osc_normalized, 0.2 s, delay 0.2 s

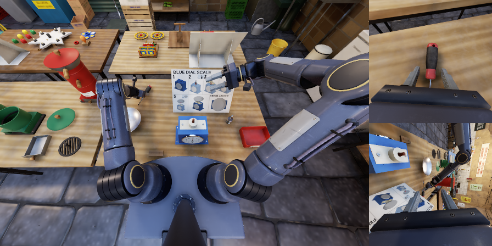R 479 -124 356, 1 89 -45, -2 45 89, 54. L 719 322 24, 60 -24 -77, -36 -93 0, 56. Base. Head 0 62. Camera 38 0 788, 47 0 -88, 0 -100 0

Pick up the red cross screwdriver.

[0.000, 0.000, 0.000, 0.000, 0.000, 0.000, 0.02, 0.000, 0.000, 0.000, 0.000, 0.000, 0.000, 0.72, 0.000, 0.000, 0.000, 0.000, 0.000]
